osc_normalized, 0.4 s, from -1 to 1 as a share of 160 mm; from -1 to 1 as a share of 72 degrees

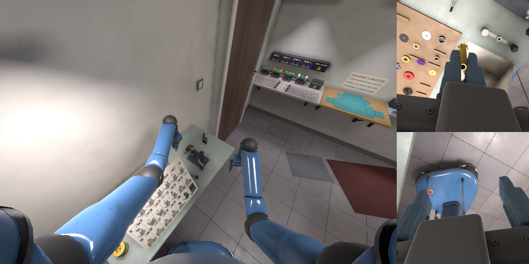R 509 -225 233, 0 0 -100, 0 -100 0, 94. L 666 167 233, 0 -1 -100, -36 -93 1, 10. Base. Camera 112 1 962, 69 2 -73, 2 -100 0

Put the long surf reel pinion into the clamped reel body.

[0.000, 0.000, 0.000, 0.000, 0.000, 0.000, -1.00, 0.000, 0.000, 0.000, 0.000, 0.000, 0.000, 0.87, 0.280, -0.320, -0.020]
